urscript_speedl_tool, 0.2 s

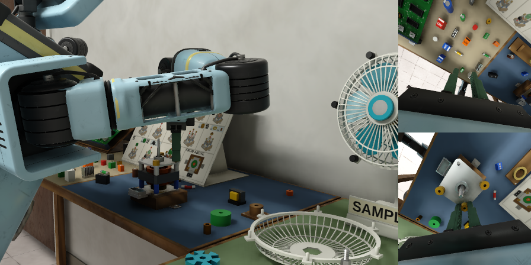R -54 252 1129, 0 100 0, -5 0 100, 15. L -379 199 1407, 0 100 0, 88 0 -47, 29. Base. Camera 371, 0 17 99, 100 -1 0

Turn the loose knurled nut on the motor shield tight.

speedl(in_tool([0.000, 0.001, 0.000, 0.05, -0.02, 2.21]), a=5) # right
rq_move(255) # right
speedl(in_tool([0.000, 0.000, 0.000, 0.00, 0.00, 0.00]), a=5) # left
rq_move(189) # left
set_base([0.000, 0.000, 0.00])
